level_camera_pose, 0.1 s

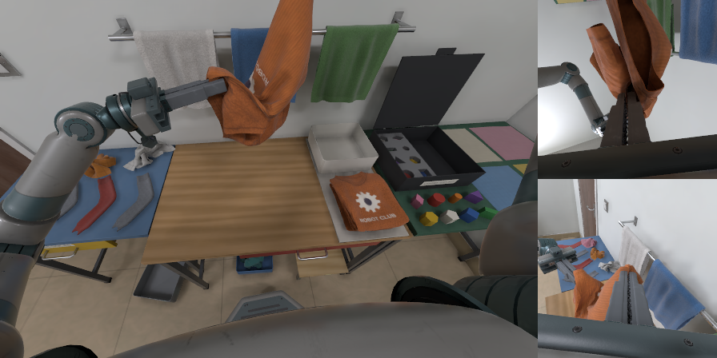R 81 10 475, -81 45 38, 43 0 90, 2. L -105 193 401, 92 -10 38, -39 0 92, 3. Base. Camera 686, 0 79 61, 100 0 0
R520503369419545538543500590002 L474548350592490538461500592003 B500500500

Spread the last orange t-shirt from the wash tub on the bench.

R526515369417543534538500593000 L470542350589508544456500590003
